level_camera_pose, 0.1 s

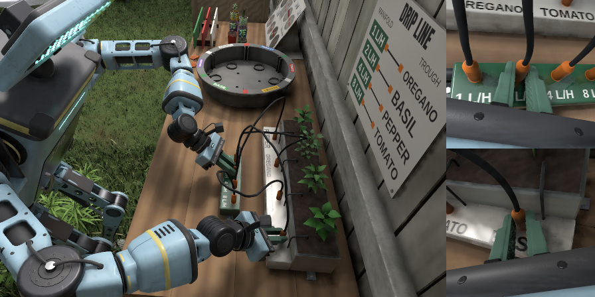R 159 704 385, 79 53 30, 35 1 -94, 14. L 45 715 622, 76 61 -22, -28 0 -96, 14. Base. Camera 771, 1 71 71, 100 -2 0
R540676346579553530535501406014 L511679406576561478472500404014 B500500500

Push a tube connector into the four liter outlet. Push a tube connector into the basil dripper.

R540676346580553530535500406030 L511678406576561478472500404030
